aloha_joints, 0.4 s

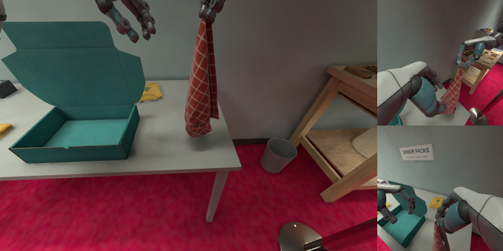R joints 147 57 -83 110 103 -62 62, 690 -97 453, -10 57 -82, 99 16 0, 0, tips 20 56 151, 32 68 154, 6 66 152. L joints 113 45 -42 108 100 -79 47, 669 71 422, -28 -54 -79, -88 47 -1, 39, tips 21 -28 153, 30 -88 154, 6 -88 154. Torso joints 333. Base. Head -5 42. Camera 248 -7 489, 74 -7 -67, -9 -100 0
[1.967, 0.792, -0.737, 1.877, 1.744, -1.382, 0.815, 0.33, 0.021, -0.028, 0.153, 0.030, -0.088, 0.154, 0.006, -0.088, 0.154, 2.571, 0.987, -1.448, 1.922, 1.794, -1.077, 1.080, 0.00, 0.020, 0.056, 0.151, 0.032, 0.068, 0.154, 0.006, 0.066, 0.152, 0.333, 0.000, 0.000, 0.000, -0.089, 0.734]

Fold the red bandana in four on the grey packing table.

[1.966, 0.792, -0.737, 1.877, 1.744, -1.382, 0.815, 0.33, 0.021, -0.028, 0.153, 0.030, -0.088, 0.154, 0.006, -0.088, 0.154, 2.571, 0.987, -1.448, 1.922, 1.794, -1.078, 1.080, 0.00, 0.024, 0.074, 0.142, 0.030, 0.052, 0.147, 0.006, 0.061, 0.150, 0.333, 0.000, 0.000, 0.000, -0.090, 0.732]
